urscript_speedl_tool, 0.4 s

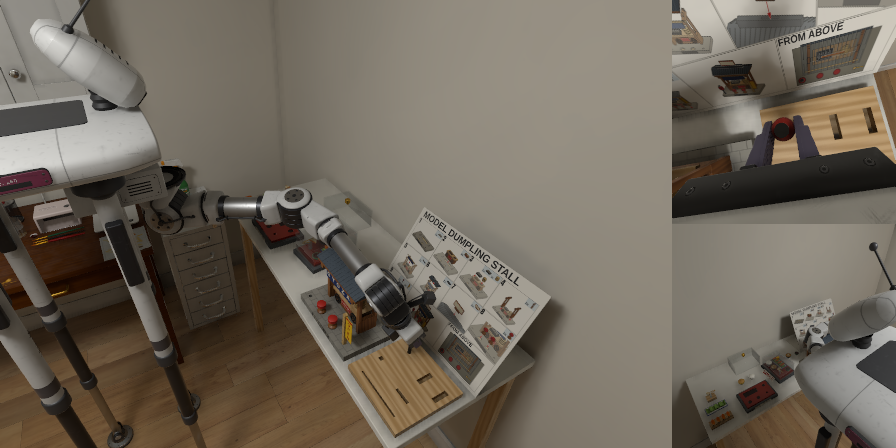R 202 789 652, 41 88 24, 50 1 -87, 27. Base. Camera 862, 1 56 83, 100 -1 0

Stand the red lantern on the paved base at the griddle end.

speedl(in_tool([0.011, 0.000, -0.021, 0.00, -0.01, 0.00]), a=5)
rq_move(255)
set_base([0.000, 0.000, 0.000])
